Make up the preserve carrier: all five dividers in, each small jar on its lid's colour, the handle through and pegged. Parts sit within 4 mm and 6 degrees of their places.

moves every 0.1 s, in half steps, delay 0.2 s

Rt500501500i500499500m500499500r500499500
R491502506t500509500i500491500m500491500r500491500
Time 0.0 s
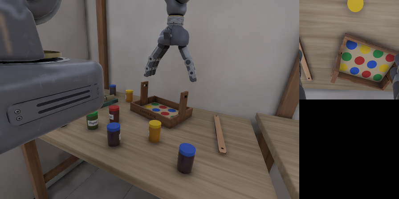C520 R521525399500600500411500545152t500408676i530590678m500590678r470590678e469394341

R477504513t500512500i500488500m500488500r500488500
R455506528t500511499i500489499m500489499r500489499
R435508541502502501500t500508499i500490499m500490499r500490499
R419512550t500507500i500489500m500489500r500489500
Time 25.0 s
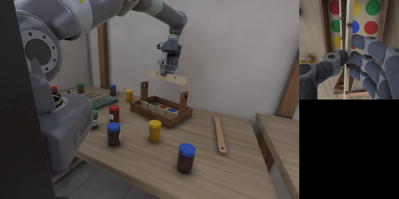C520 R524534462481597483569525568000t500487675i530510678m500510678r470510678e471461398

R500604500
R500596500
R500574500
R498550499
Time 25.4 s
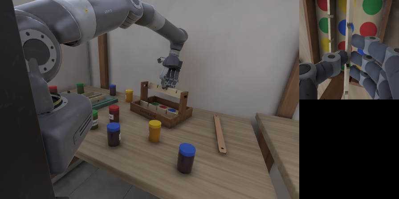C520 R526555462481596481566527570000t500487675i530510678m500510678r470510678e475470401

R499524502
hold
R500498500
hold
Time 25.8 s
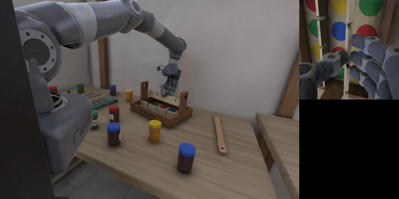C520 R526565462481596482566526570000t500487675i530510678m500510678r470510678e475474402

hold
R498504499501500498500m500486494e489498505
R498508496504500498500
R496508495
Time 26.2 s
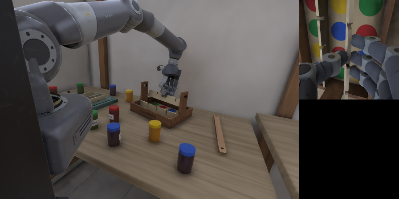C520 R526565462481597482566526570000t500487675i530510678m500510678r470510678e475474402

R496508495501500498500
R498510499501500498500
R500506500
R501502498
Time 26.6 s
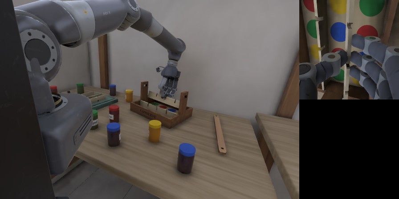C520 R525567461483597484566524571000t500487675i530510678m500510678r470510678e472472403

R504502498498500499500
R503502499
R500502500499500497500
R499500502503500495500
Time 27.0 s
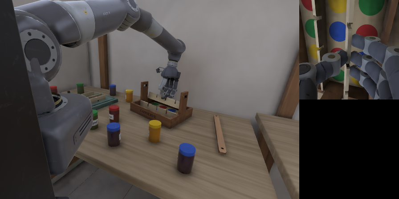C520 R525568461483597483567524571000t500487675i530510678m500510678r470510678e472472403

R499500502508500491500
R495500497514500486500
R493500493518500483500
R491500492518500483500
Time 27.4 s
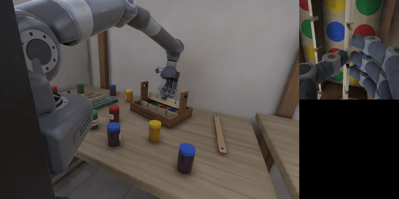C520 R525568461488599488568517572000t500487675i530510678m500510678r470510678e470469403

R492502490517500482500
R492504490515500484500
R492504490513500487500
R493508493509500489500
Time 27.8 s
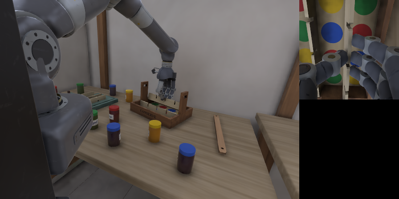C520 R524569459501600501569499573000t500487675i530510678m500510678r470510678e460456399

R495510497507500493500
R497510498
R499510497
R500512500
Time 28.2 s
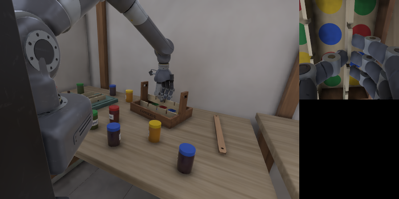C520 R523570458508599508568489572000t500487675i530510678m500510678r470510678e455450397

R500512500
R498512499
R498512499
R500510500
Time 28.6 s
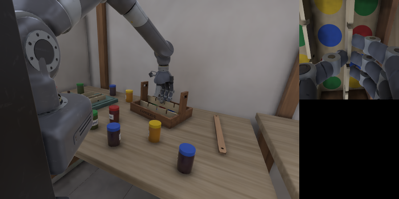C520 R523573458508599508568489572000t500487675i530510678m500510678r470510678e455451397

R500510500
R501512498
R501512498
R500510500
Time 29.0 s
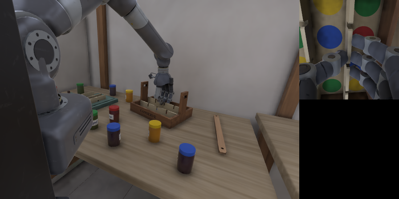C520 R523576458508599508568489572000t500487675i530510678m500510678r470510678e455453398

R498506499
hold
R500500500
hold
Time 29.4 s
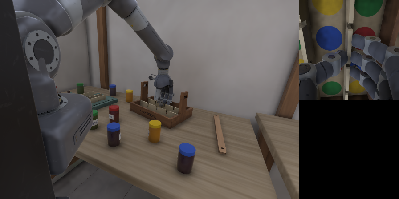C520 R523578458508599508568489572000t500487675i530510678m500510678r470510678e456454398

Rt500520490
Rt500510496i500494498m500493498r500494498
Rt500499500i500501500m500501500r500501500
R498498499t500498500i500502500m500502500r500502500
Rt500498500i500503500m500503500r500503500
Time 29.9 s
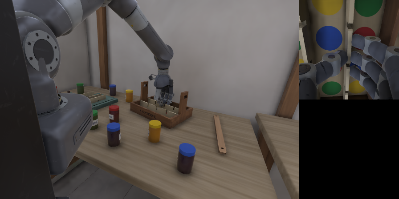C520 R523578458508599508568489572001t500486675i530510678m500510678r470510678e456454398

R500488500t500497500i500504500m500504500r500504500
R500470500t500497500
R491452496500494500500i500504500m500505500r500504500
R473442490500484500500
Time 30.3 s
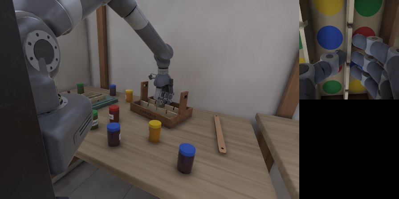C520 R523576458508599508568489572007t500483675i530514678m500514679r470514678e456453398

R448444480500474500500t500499500
R421456471500468500500m500501500
R405472466497466501500
R398482466497466501500e453450455
